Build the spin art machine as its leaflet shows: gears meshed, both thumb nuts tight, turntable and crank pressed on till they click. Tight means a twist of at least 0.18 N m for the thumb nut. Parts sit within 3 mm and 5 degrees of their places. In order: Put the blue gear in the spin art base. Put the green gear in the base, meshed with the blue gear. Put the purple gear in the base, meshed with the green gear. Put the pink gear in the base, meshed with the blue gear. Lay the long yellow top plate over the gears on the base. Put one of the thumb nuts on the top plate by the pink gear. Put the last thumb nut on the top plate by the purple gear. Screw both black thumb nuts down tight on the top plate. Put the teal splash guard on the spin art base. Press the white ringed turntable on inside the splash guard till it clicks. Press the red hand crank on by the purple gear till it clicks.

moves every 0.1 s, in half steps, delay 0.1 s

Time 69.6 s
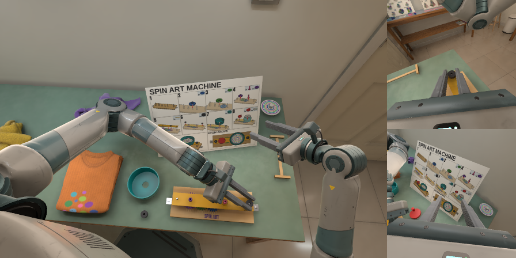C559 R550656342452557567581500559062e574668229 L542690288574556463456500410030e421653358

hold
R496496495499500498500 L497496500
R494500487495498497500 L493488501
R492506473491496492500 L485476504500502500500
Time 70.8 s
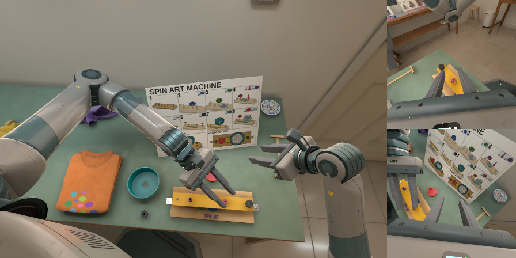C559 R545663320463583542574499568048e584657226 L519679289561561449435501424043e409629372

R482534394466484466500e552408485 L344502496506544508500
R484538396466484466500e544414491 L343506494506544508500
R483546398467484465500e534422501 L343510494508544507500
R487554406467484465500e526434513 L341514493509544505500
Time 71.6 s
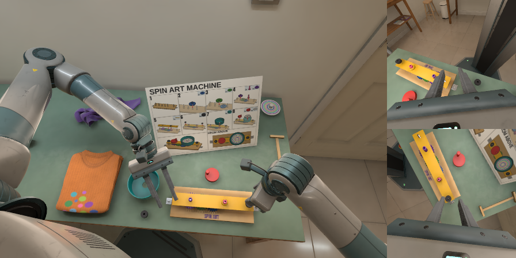C559 R541678291495600505561499579043e596633224 L469682289528570434407501462043e380614376

L392550483508540504500
R500510497499500498500 L421554481508534504500
L454548480505524503500
R499500498 L476536486504514502500
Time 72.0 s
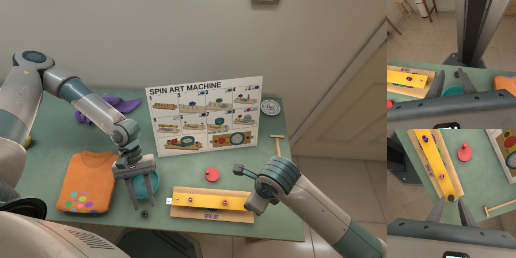C559 R541683289500600500560500580043e596632226 L450690287512573433401501483043e373616374

L491520492
L496510495
hold
hold
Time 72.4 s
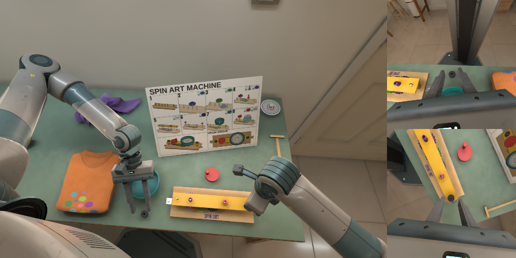C559 R541683289500600500560500580043e596632226 L447694285508574433401501489043e375618374

hold
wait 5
L500504497
L501512494
L501524489
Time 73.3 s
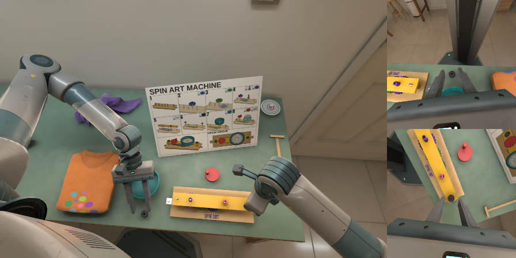C559 R541683289500600500560500580043e596632226 L448695285507574433401501489043e375618374

L502532486
L502534486
L502532486
L501528489
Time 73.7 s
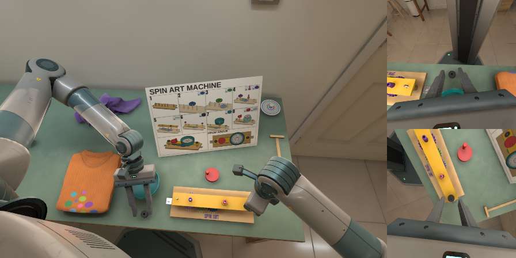C559 R541683289500600500560500580043e596632226 L448699283507574433401500489043e377622374

L500522490
hold
L499506496
hold
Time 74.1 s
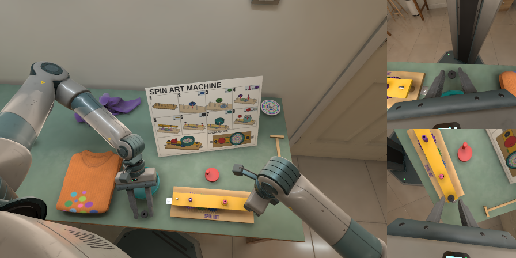C559 R541683289500600500560500580043e596632226 L448703282507574433401500489043e378625373

L499500498500500500460
L499500498500500500460
L499500498500500500475
hold
L499498498
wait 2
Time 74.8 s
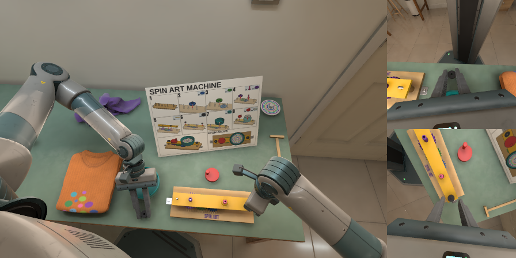C559 R541683289500600500560500580043e596632226 L448704282507574433401500489025e378625373

L499488498
L500472500
L508444501500494500500e499464508
R500498497 L522420505500488500500
L551404516500480500500
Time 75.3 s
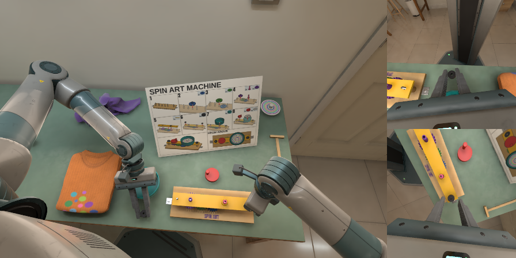C559 R541683289500600500560500580043e596632226 L448700282508574433401500489025e378623374

L578400525500474500500
L603410533498468501500e535448516
L615426536497464500500e546454512
L613454536499464498500e547470508
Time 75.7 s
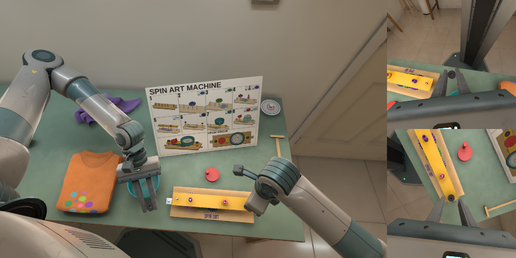C559 R541683288500600500560500580043e596632225 L459685286516575435403500476025e381614376

L599480531500468497500
L574512523500474497500
L548536516500480497500
L523544507
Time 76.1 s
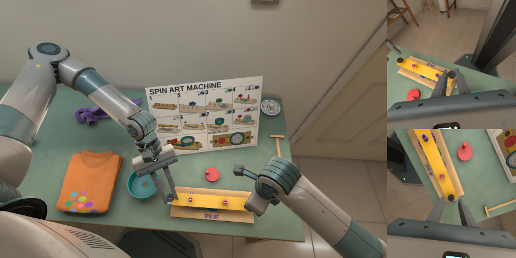C559 R541683288500600500560500580043e596632225 L476680291528574439409500459025e388611377

L508536504500492500500
L501522502
hold
hold
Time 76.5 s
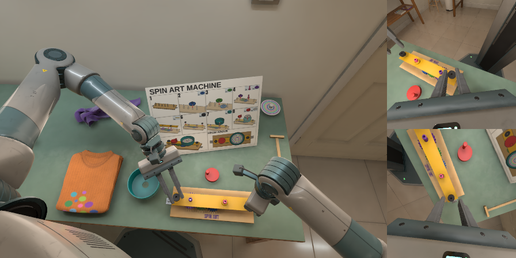C559 R541683288500600500560500580043e596632225 L479686292531574440411500454025e389615376

hold
hold
L500502500
L500508500
L501512502
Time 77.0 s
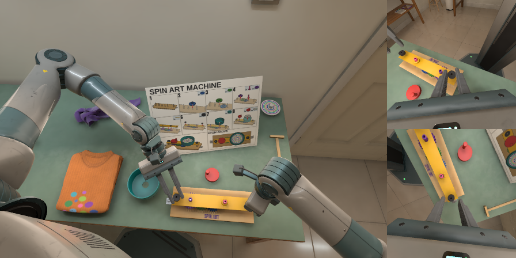C559 R541683288500600500560500580043e596632225 L479687292531574441412500453025e389616376

L498514501
L498512501
L499510498502500499500
L499508498
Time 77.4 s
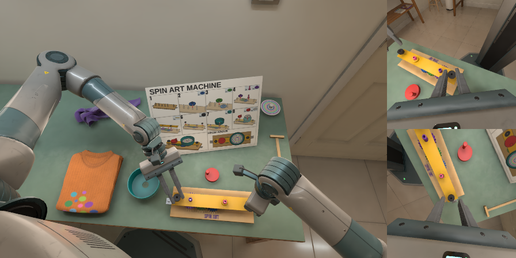C559 R541683288500600500560500580043e596632225 L479689293531574440412500453025e389617376

hold
hold
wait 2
L499502498
L499506498
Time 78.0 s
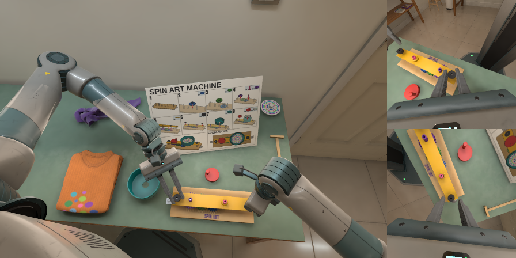C559 R541683288500600500560500580043e596632225 L479690293532574441411501453025e389618376

L499506498
hold
hold
L499504498500500500518
hold
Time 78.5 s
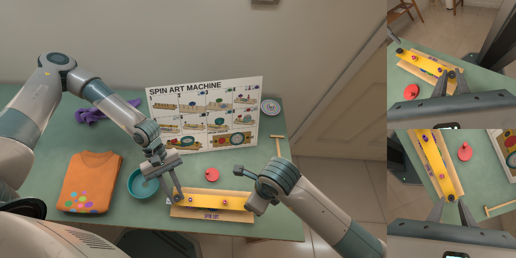C559 R541683288500600501560500580043e596632225 L479691293531574441411500454025e389618376

hold
hold
L497492500
L495482504
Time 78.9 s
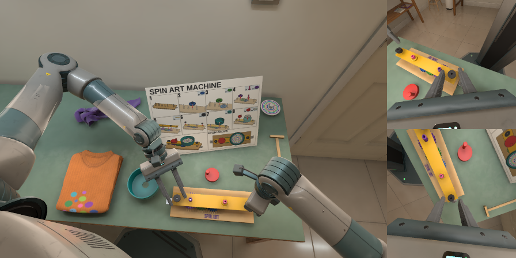C559 R541683288500600500560500580043e596632225 L479691293531574441411500454043e389619376

L496470508504496502500e499468506
L494462512513492507500
L496462511523486513500
L498468507531480519500
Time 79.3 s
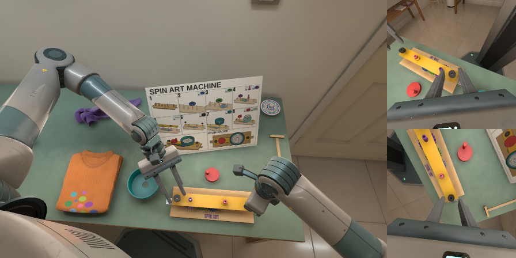C559 R541683288500600500560500580043e596632225 L479687294531577444413500451043e389615377

L500474503535476521500
L503480500536474523500
L502482499535472525500
L502484499534472527500
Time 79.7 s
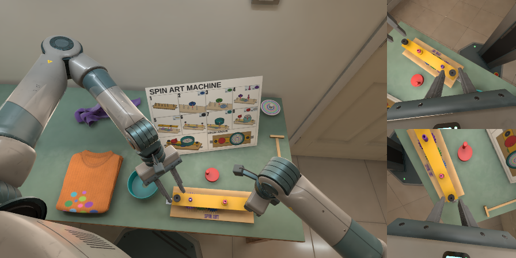C559 R541683288500600500560500580043e596632225 L479683295527589463420500441043e399606378

L500486497534472530500
Re500502500 L500488497534474530500e640446471
L496492495532474531500e641448460
L495498497530474532500e632450457
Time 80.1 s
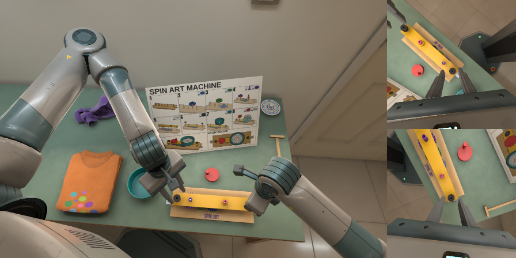C559 R541683288500600500560500580043e596632225 L479681295518597482429500430043e420599375

R497498500 L493506498525476529500
L494512499520482522500
L494514499
L497510500505496506500
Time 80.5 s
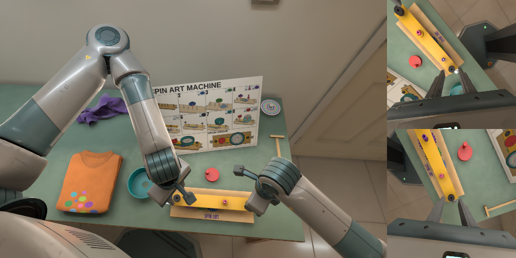C559 R541683288500600501560500580043e596632226 L479682294503600498439500421043e439592368

L497504500
hold
hold
R497508500 L497510500
R497520500 L497522500
